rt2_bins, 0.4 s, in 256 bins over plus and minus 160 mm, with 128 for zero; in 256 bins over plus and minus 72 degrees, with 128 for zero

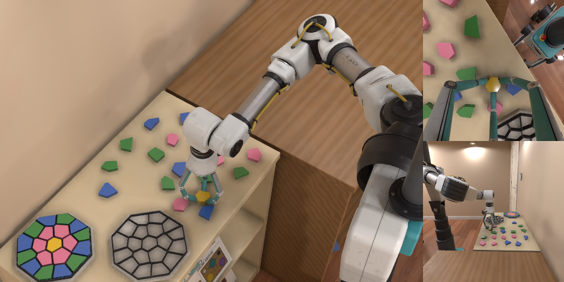R 469 -157 15, 0 0 -100, -26 96 0, 32, tips 0 -22 200, 19 11 200, -19 11 200. Base. Camera 54 676 1418, 26 -57 -78, -90 -43 1

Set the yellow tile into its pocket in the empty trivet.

0 128 128 128 128 128 128 234 128 135 126 119 123 125 137 123 125 128 128 128
